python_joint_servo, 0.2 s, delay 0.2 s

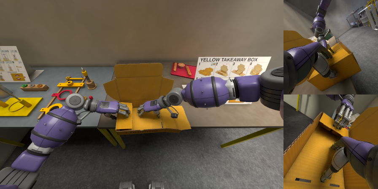R joints 107 39 -122 100 101 -19 -35, 433 -48 794, 2 4 -100, 15 99 4, 96, tips 15 -16 122, 21 104 125, 5 104 125, -13 107 122. L joints 34 35 -15 103 94 -75 -70, 399 105 850, 3 -42 -90, -4 90 -43, 55, tips 15 -11 124, 21 -78 125, 4 -85 125, -13 -76 122. Torso joints 440. Base. Head -1 50. Camera 157 -1 1319, 65 -1 -76, -1 -100 0
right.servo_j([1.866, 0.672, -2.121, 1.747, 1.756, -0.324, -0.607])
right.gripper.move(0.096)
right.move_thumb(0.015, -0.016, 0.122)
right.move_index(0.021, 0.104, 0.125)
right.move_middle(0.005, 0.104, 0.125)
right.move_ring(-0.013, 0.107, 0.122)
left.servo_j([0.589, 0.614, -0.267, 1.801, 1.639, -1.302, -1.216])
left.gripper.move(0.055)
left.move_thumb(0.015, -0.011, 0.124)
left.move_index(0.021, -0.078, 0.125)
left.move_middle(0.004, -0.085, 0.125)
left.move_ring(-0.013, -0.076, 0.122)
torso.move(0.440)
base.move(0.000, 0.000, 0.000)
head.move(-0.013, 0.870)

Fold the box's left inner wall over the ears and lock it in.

right.servo_j([1.830, 0.665, -2.108, 1.714, 1.782, -0.333, -0.651])
right.gripper.move(0.089)
right.move_thumb(0.014, -0.006, 0.125)
right.move_index(0.021, 0.105, 0.125)
right.move_middle(0.003, 0.111, 0.126)
left.servo_j([0.656, 0.632, -0.364, 1.843, 1.468, -1.312, -1.080])
left.gripper.move(0.035)
left.move_thumb(0.016, -0.019, 0.124)
left.move_index(0.021, -0.077, 0.125)
left.move_middle(0.004, -0.083, 0.125)
left.move_ring(-0.013, -0.077, 0.122)
torso.move(0.439)
